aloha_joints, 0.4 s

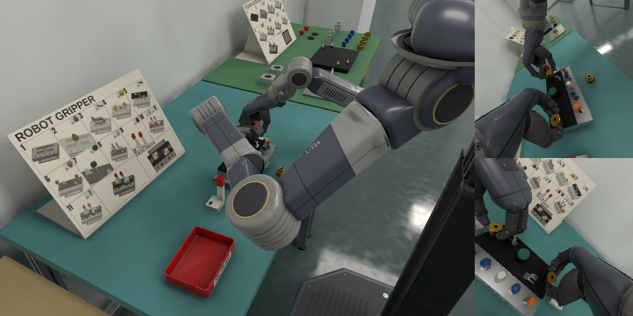R joints -19 9 0 104 -7 -77 11, 471 -82 102, 0 0 -100, 99 14 0, 22, tips 13 29 124, 23 66 125, 6 66 125, -10 43 56, -22 42 51. L joints 45 58 -90 85 82 -59 -44, 472 81 102, 0 1 -100, -21 98 1, 24, tips 16 -28 124, 24 -66 125, 6 -66 124, -10 -42 57, -22 -42 51. Torso joints 673. Base. Camera 125 748 701, 35 -71 -62, -90 -44 1
[0.781, 1.006, -1.567, 1.488, 1.432, -1.037, -0.773, 0.24, 0.016, -0.028, 0.124, 0.024, -0.066, 0.125, 0.006, -0.066, 0.124, -0.010, -0.042, 0.057, -0.022, -0.042, 0.051, -0.335, 0.155, -0.001, 1.818, -0.121, -1.337, 0.190, 0.23, 0.013, 0.029, 0.124, 0.023, 0.066, 0.125, 0.006, 0.066, 0.125, -0.010, 0.043, 0.056, -0.022, 0.042, 0.051, 0.673, 0.000, 0.000, 0.000]

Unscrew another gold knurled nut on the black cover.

[0.513, 1.100, -1.468, 1.120, 1.751, -1.408, -1.553, 0.19, 0.015, -0.032, 0.124, 0.024, -0.062, 0.126, 0.007, -0.068, 0.125, -0.010, -0.041, 0.066, -0.021, -0.039, 0.060, -0.507, 0.276, -0.056, 1.675, -0.559, -1.625, 1.005, 0.04, 0.016, 0.040, 0.121, 0.023, 0.061, 0.124, 0.006, 0.061, 0.123, -0.010, 0.041, 0.064, -0.021, 0.039, 0.058, 0.674, 0.000, 0.000, 0.000]
